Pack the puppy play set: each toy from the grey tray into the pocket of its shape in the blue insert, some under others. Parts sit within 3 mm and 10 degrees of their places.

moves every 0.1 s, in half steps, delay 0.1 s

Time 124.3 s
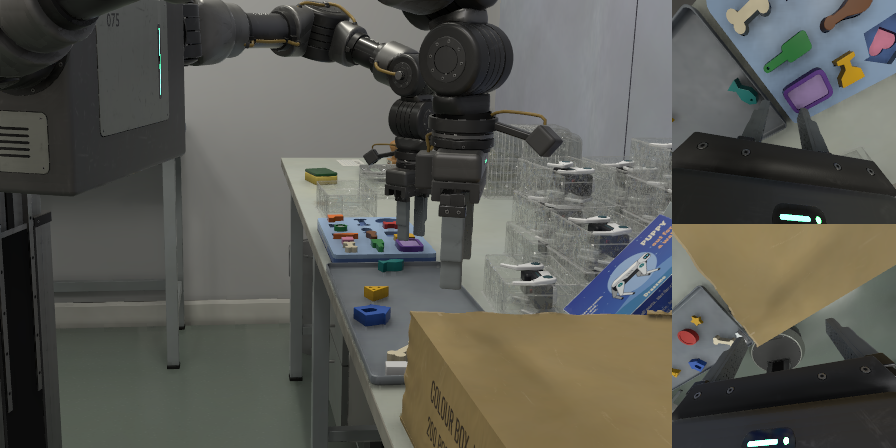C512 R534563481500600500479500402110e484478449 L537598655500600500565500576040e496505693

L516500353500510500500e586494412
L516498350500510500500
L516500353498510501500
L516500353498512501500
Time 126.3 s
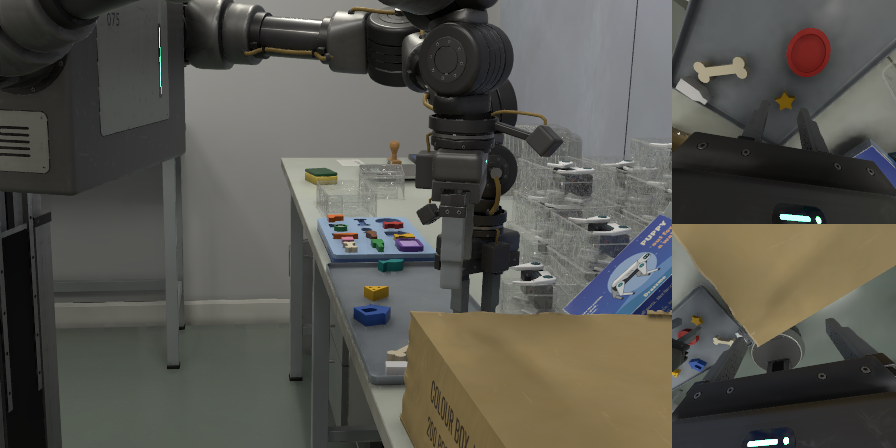C512 R534563481500600500479500402110e484478449 L549600545500600500582500557040e525508596

hold
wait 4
L500508500
L500518500
L500524500
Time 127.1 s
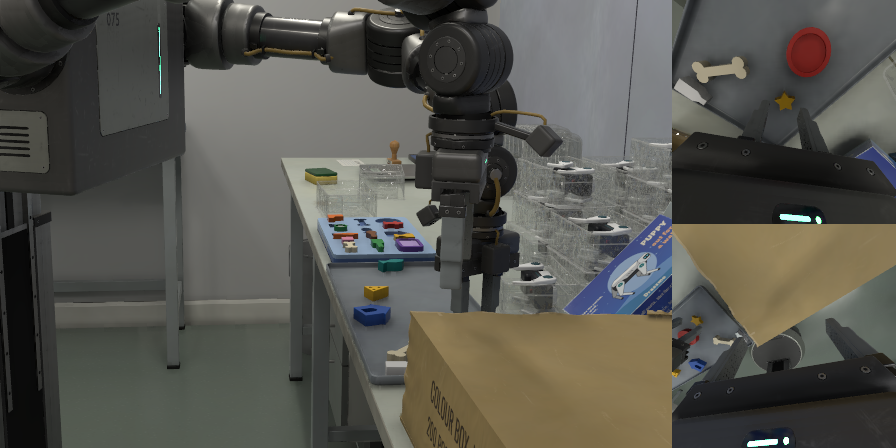C512 R534563481500600500479500402110e484478449 L549602545500600500582500557040e524509596

L500526500500502500500
L498524501
L500518500e498508497
L500510500e497500499
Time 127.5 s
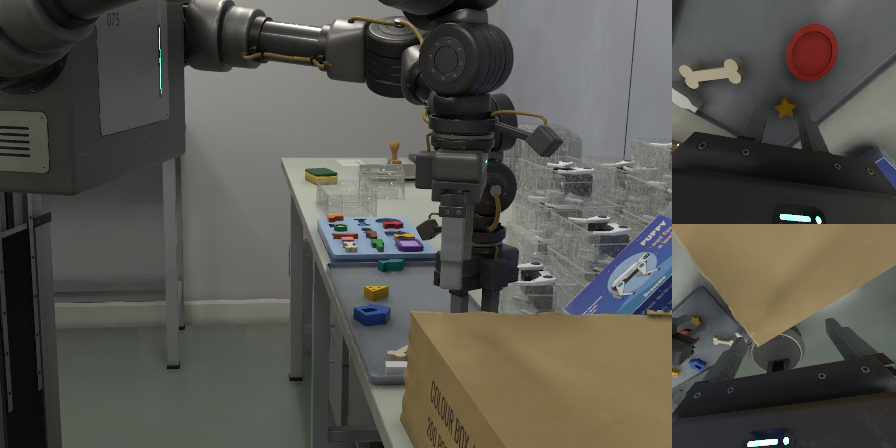C512 R534563481500600500479500402110e484478449 L549607546500600500583500556040e524512595

L500504500500500500460
hold
hold
hold
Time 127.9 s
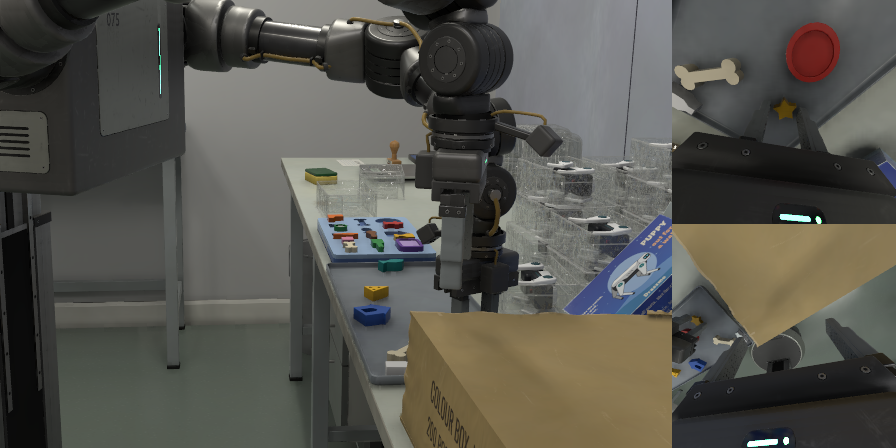C512 R534563481500600500479500402110e484478449 L549607545500600500583500556030e524512594

hold
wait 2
L500494500
L500484500
L499470503
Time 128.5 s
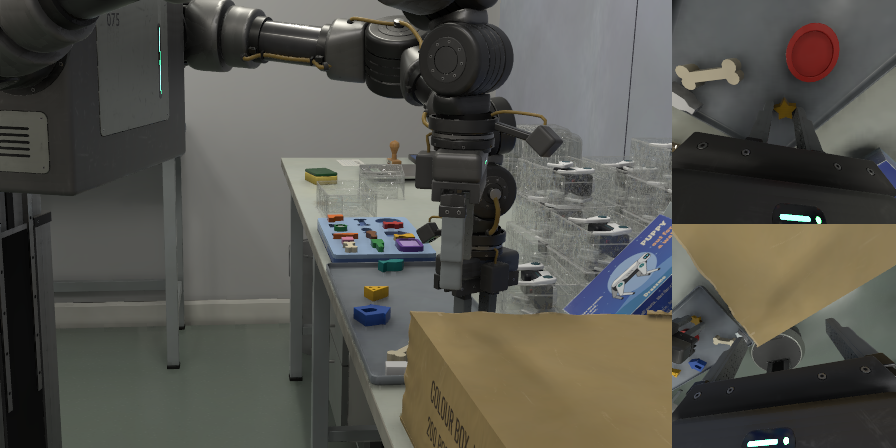C512 R534563481500600500479500402110e484478449 L549606545500600500583500556029e524511595

L498462508
L496460524500498500500
L496466545
L493478578
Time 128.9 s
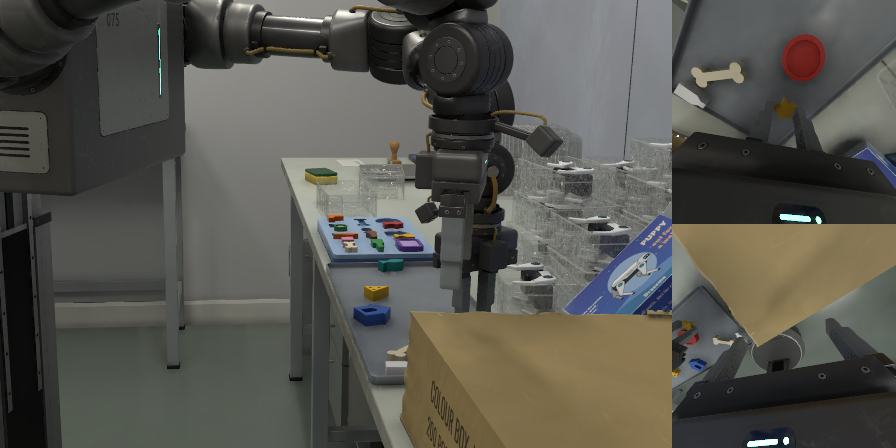C512 R534563481500600500479500402110e484478449 L549598550500600500582500557029e526506601

L489488606500498500500e517482612
L485494630e511482633
L483498641499496503500
L483500646499496503500
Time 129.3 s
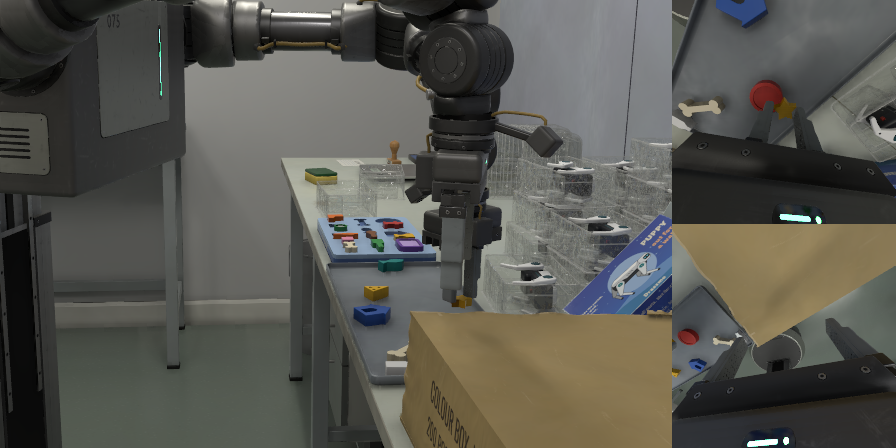C512 R534563481500600500479500402110e484478449 L546597575500600500581500558029e528503627

L483500646501496502500
L483500646e470492635
L483500648500496500500e458488635
L483500648500496500500
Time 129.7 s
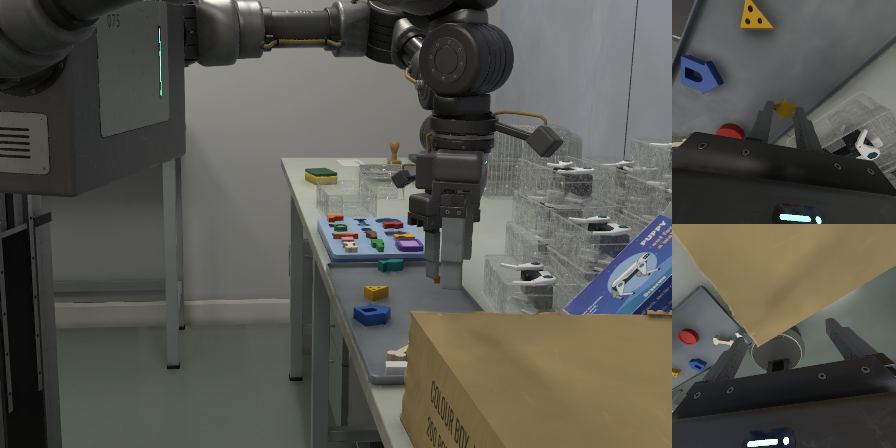C512 R534563481500600500479500402110e484478449 L543597605500600500580500560029e522502656

L484498647500496500500
L483500648501496502500
L484500647501496502500
L483500646e423496596
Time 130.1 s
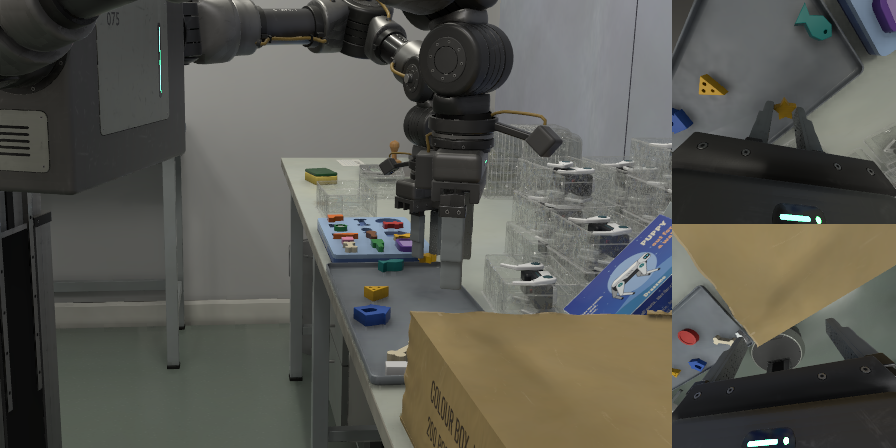C512 R534563481500600500479500402110e484478449 L540597635499600499578501562029e508502680

L485500649502496499500e419496589
L483500648e416500581
L484500650502496499500e417504571
L483500648500496500500e421508559
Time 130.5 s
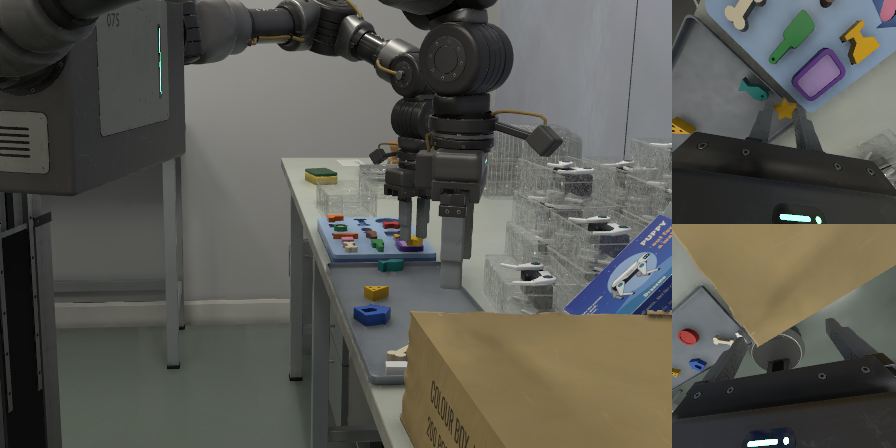C512 R534563481500600500479500402110e484478449 L536597665500600500577500564029e492502697

L483500648501496502500e431508548
L486498646502496499500e437506540
L485500649502496499500
L483500646502496499500
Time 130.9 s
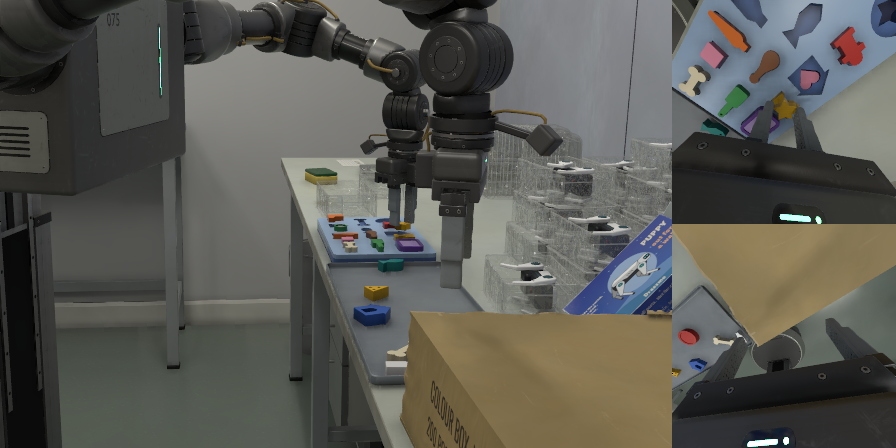C512 R534563481500600500479500402110e484478449 L533597695500600499575501566029e478504705

L486500642503496501500
L487502629503496501500
L489506613
L493514583502498499500
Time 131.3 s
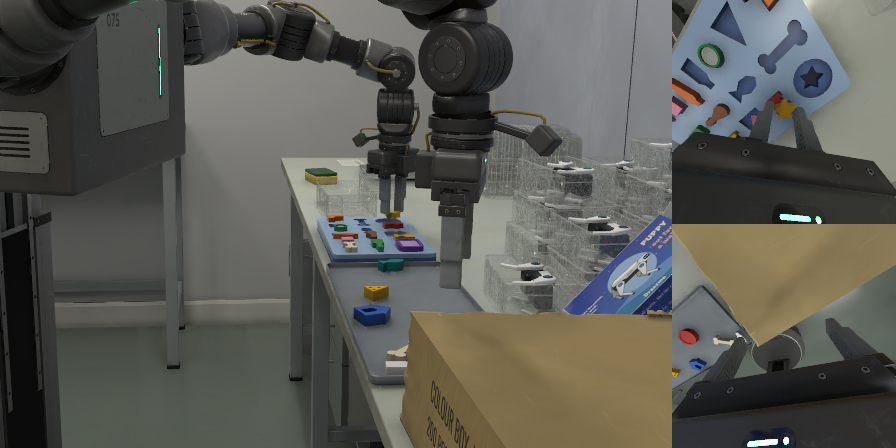C512 R534563481500600500479500402110e484478449 L530597722499600499573501568029e476505707

L497518552
L500520526
L501520509
L501514502
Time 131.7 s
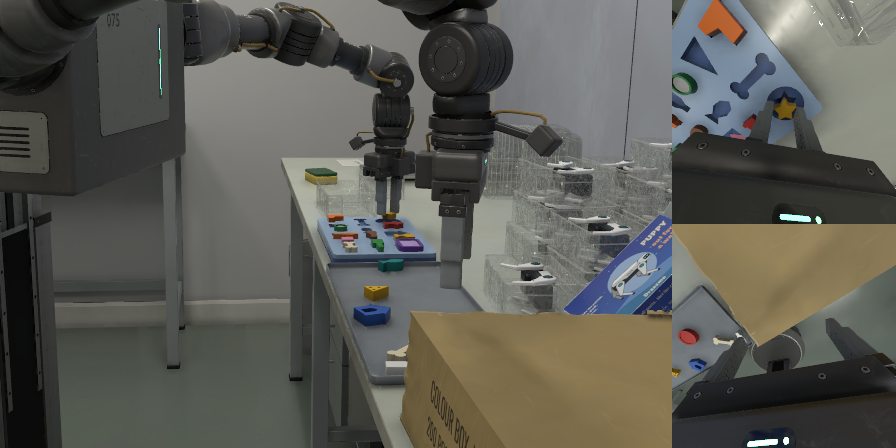C512 R534563481500600500479500402110e484478449 L529601729500600500573500568029e478507706

L500508500
L500504500
hold
hold
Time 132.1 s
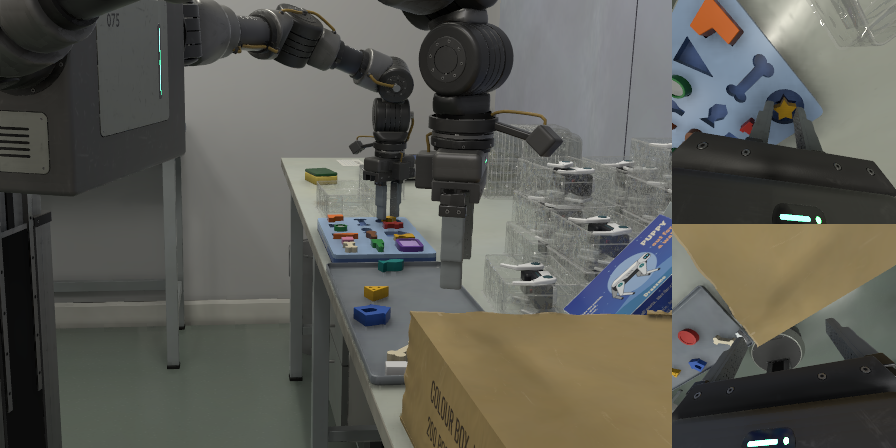C512 R534563481500600500479500402110e484478449 L529603729500600500573500568029e479508705

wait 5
L499502498500498500500
L499504498
L500506500500498500500
L500504500
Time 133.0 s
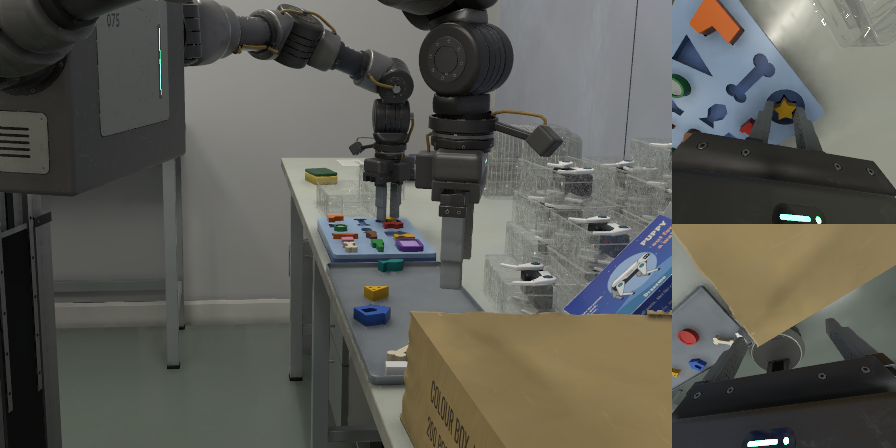C512 R534563481500600500479500402110e484478449 L529604729500600500572500569029e479508705

L500504500
L500504500500500500510
L500502500500500500506
hold
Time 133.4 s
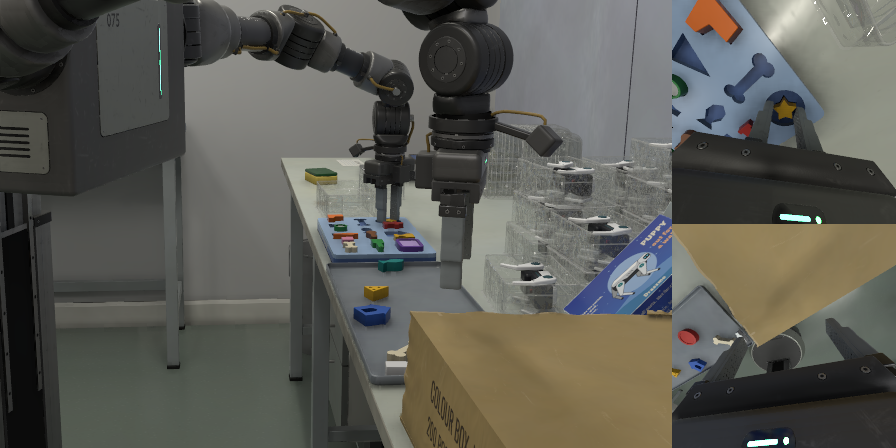C512 R534563481500600500479500402110e484478449 L529604729500600500572500569037e479508705

hold
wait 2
L499488498
L499476498
L498466494
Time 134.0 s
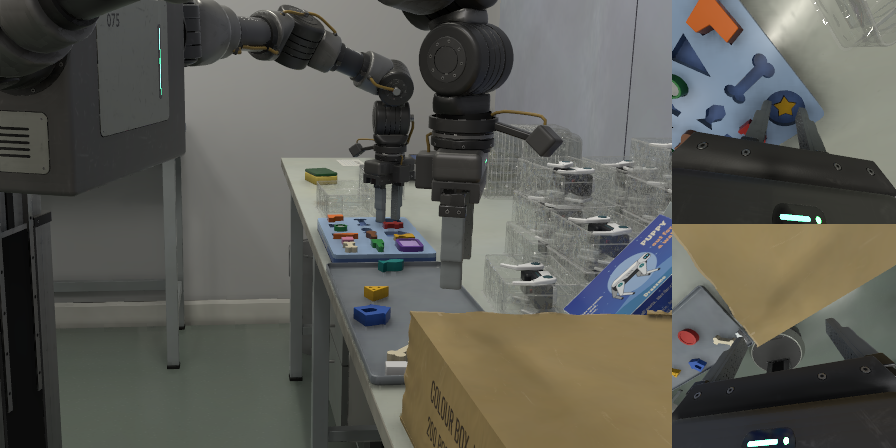C512 R534563481500600500479500402110e484478449 L529603729500600500572500569035e478507706

L498466482500502500521
L499476453500506500500
L499490423500510500500
L497498391500514500500
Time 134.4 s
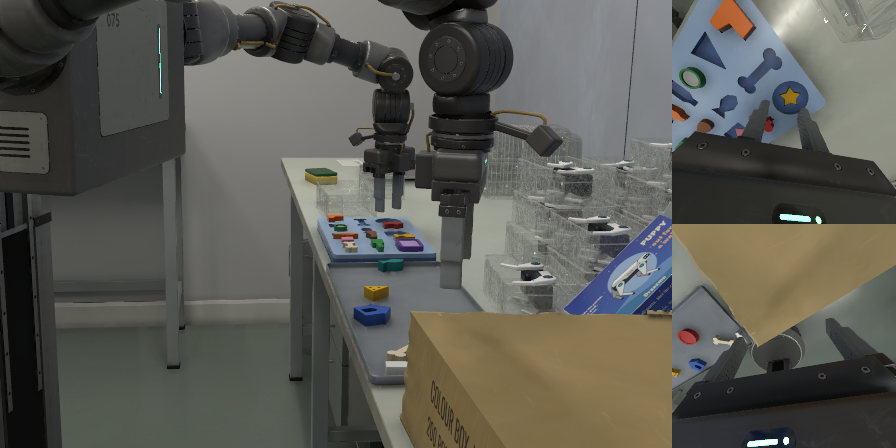C512 R534563481500600500479500402110e484478449 L529597723500600500574500567055e474506708

L497500367500518500500
L496500356498518501500
L497500353498518501500
L497500350498518501500e542492480
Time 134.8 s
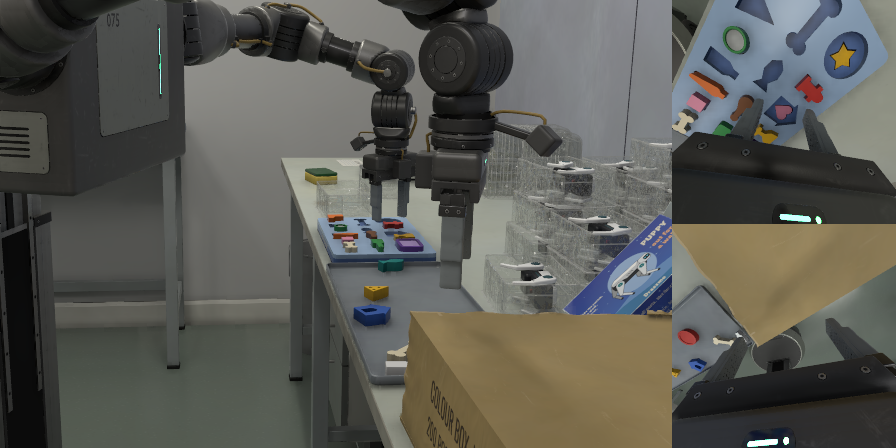C512 R534563481500600500479500402110e484478449 L528597700500600501580499559056e473506708

L496500351498520501500e555488470
L496500351498520501500e565488461
L496500358498518501500e571496455
L497502379498514501500e567494453
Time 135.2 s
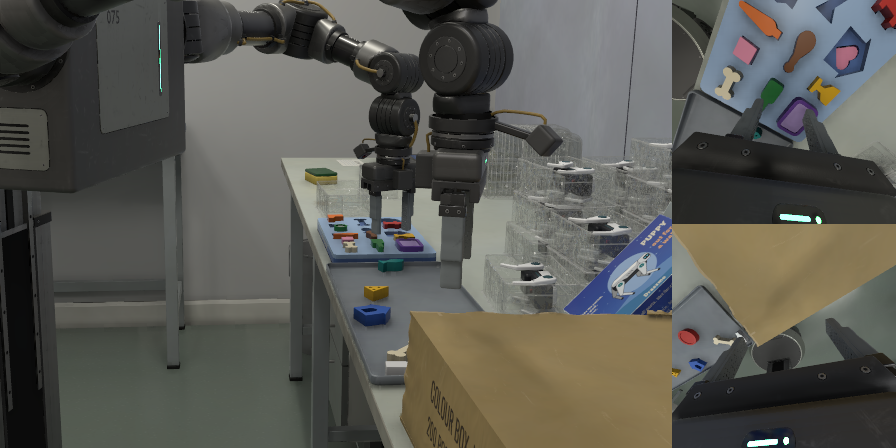C512 R534563481500600500479500402110e484478449 L528597667500600501588499547056e487504700

L496504408498512501500e554500459
L498508444e535498473
L498510475e516506488
L500508493e506504494
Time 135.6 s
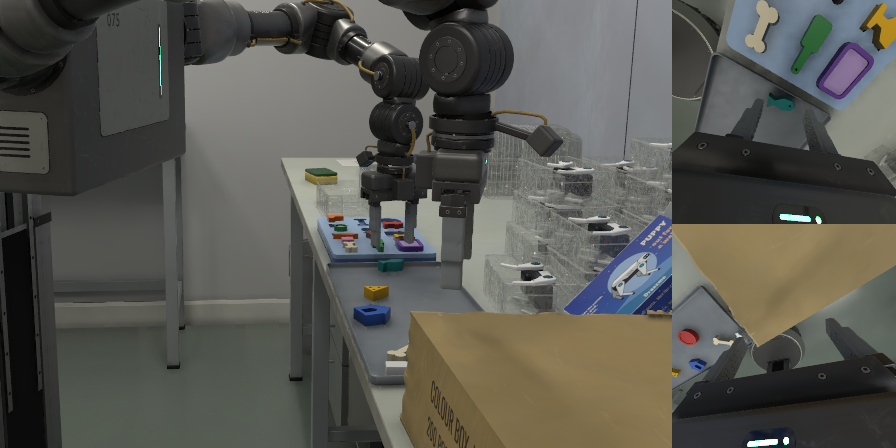C512 R534563481500600500479500402110e484478449 L527598650500600501591500541056e495504694

L501506497
hold
hold
hold
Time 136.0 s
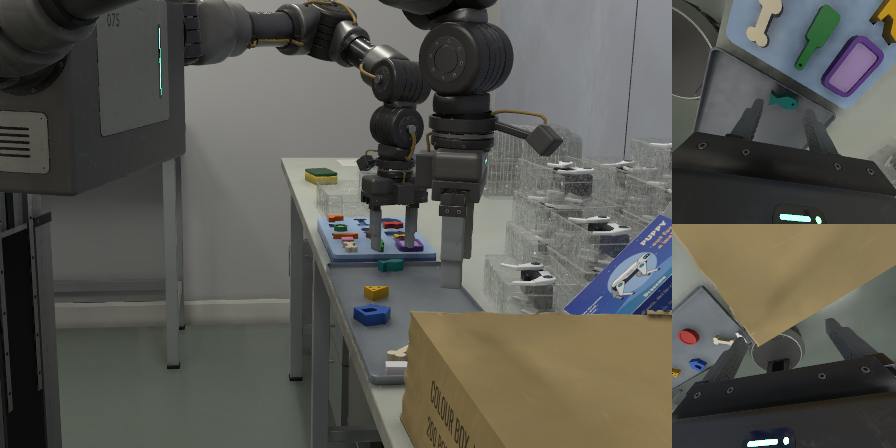C512 R534563481500600500479500402110e484478449 L527599650500600500591500541056e495504694

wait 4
L498508501500502500500
L499518503
L499526503500502500500
L500526500
